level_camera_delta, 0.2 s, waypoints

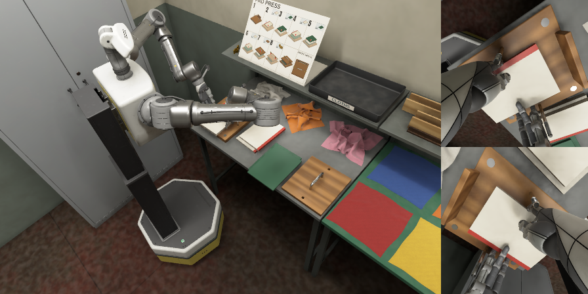R -152 1129 1240, -67 33 66, 21 94 -26, 23, tips 30 104 101, 29 160 98, 6 128 133, -19 161 99. L -169 1131 1268, 70 34 -63, 30 -94 -17, 22, tips 30 -105 101, 29 -158 101, 6 -128 133, -19 -162 98. Base. Camera 2050, -10 76 64, 99 14 0

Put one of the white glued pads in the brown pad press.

R498509502502500502498t500500500i499494507r500495507 L505509496498499498498t500501500i500503504m500500500r500505507
